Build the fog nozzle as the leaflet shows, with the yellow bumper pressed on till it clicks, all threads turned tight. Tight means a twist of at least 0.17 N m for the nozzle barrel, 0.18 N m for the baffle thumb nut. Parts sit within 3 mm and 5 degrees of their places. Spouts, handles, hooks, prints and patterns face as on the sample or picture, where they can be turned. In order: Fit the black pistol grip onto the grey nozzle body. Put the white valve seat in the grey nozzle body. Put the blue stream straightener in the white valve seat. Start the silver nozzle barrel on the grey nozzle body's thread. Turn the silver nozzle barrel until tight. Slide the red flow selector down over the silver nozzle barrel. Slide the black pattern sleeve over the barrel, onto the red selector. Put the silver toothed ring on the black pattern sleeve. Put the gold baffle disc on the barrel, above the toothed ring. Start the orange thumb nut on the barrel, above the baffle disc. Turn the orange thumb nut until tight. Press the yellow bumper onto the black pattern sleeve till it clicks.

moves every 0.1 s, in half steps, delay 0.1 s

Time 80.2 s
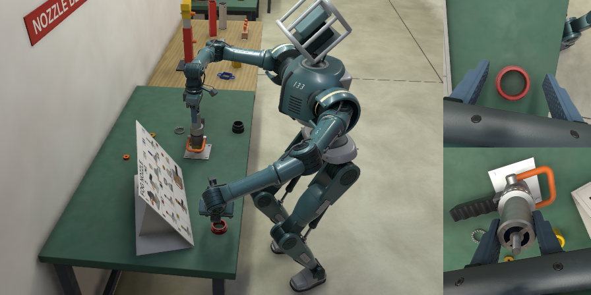C536 R470728620500600499484499401039e490684692 L495757509505585553600500491071e560687499

R500506500500590502500e500492498
R500508500500612502500
R500508500500614502500
R500508498500614502500
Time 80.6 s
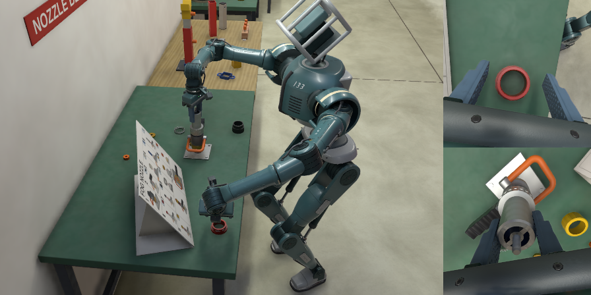C536 R470728620500600499438499421039e490683692 L495757509505585553600500491071e560687499

R500506498500616504500
R500508498500616504500e502490502 L498500498
R500508498500616504500
R500508498500616504500
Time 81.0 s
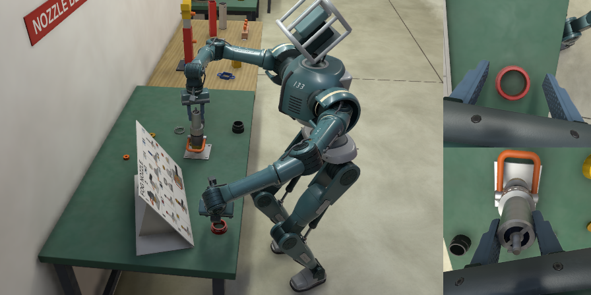C536 R471728620500600500400500491039e490682692 L495757509505585553600500491071e560687499

R500508496502616504500
R500508496502614504500
R498508496502614504500
R498508496502614504500e500490494
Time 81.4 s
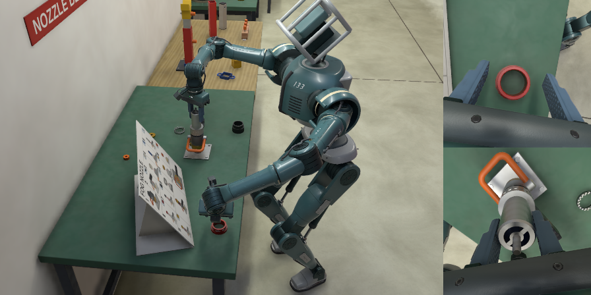C536 R471728620501600500425501566039e490681692 L495757509505585553600500491071e560687499

R498508496502616504500e500486492
R496508496504616504500
R496508496504614504500
R496508498504616504500
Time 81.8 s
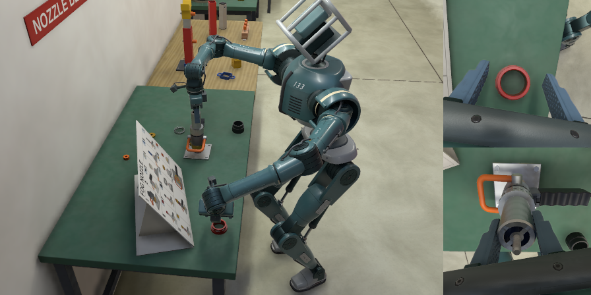C536 R471728619501600499497501600039e490679692 L495757509505585553600500491071e560687499

R496506498504616502500
R496506498504614502500
R494508498504616502500
R494508500502616502500
